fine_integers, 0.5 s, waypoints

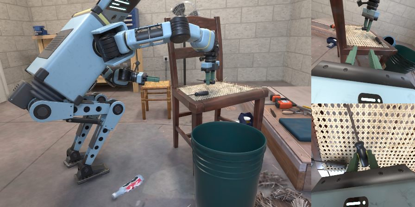R 674 -444 503, 1 0 -100, 100 -1 1, 27. L 451 -222 529, 74 -65 -16, -66 -75 0, 35. Camera -337 -1236 782, 57 76 -30, 79 -61 -5
67369,-44359,50342,22272,22097,54,2720,45085,-22249,52914,19655,-7450,16677,3494

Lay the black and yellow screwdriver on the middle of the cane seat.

69634,-46365,46210,24051,20072,22,48,45132,-22280,52897,19657,-7444,16683,3494
